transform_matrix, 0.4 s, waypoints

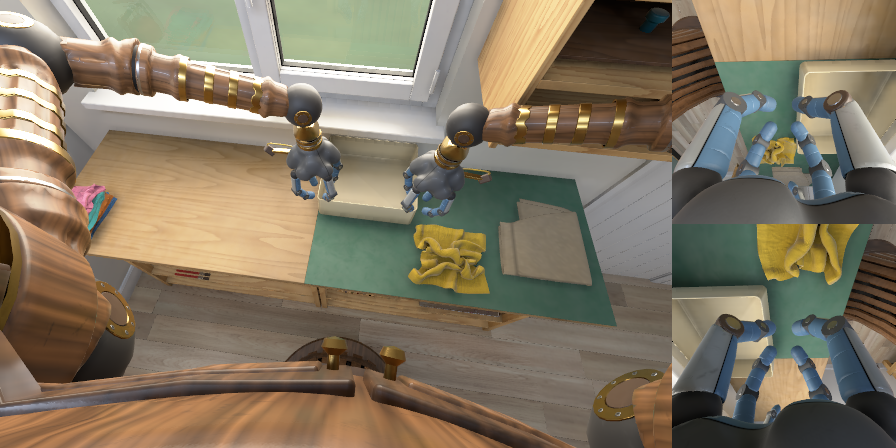R 575 -150 1074, 0 10 -100, -70 71 7, 40, tips 0 -30 179, 29 0 179, 0 30 179, -30 0 179. L 576 128 1076, -1 -8 -100, 71 70 -6, 39, tips 0 29 179, 29 0 179, 0 -29 179, -29 0 179. Base. Camera 102 6 1777, 46 8 -88, 15 -99 0
right matrix: -0.715 -0.699 0.004 0.575 -0.696 0.712 0.095 -0.150 -0.069 0.065 -0.995 1.074; gripper: 0.040; thumb: 0.000 -0.030 0.179; index: 0.029 0.000 0.179; middle: 0.000 0.030 0.179; ring: -0.030 0.000 0.179
left matrix: -0.702 0.712 -0.005 0.576 0.710 0.700 -0.079 0.128 -0.053 -0.059 -0.997 1.076; gripper: 0.039; thumb: 0.000 0.029 0.179; index: 0.029 0.000 0.179; middle: 0.000 -0.029 0.179; ring: -0.029 0.000 0.179
base: 0.000 0.000 0.000

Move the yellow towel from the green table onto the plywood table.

right matrix: -0.715 -0.699 0.004 0.575 -0.696 0.712 0.092 -0.149 -0.067 0.063 -0.996 1.074; index: 0.030 0.000 0.179; ring: -0.029 0.000 0.179
left matrix: -0.702 0.712 -0.006 0.577 0.710 0.700 -0.082 0.129 -0.054 -0.062 -0.997 1.075; gripper: 0.040; thumb: 0.000 0.030 0.179; middle: 0.000 -0.030 0.179
base: 0.000 -0.043 0.000
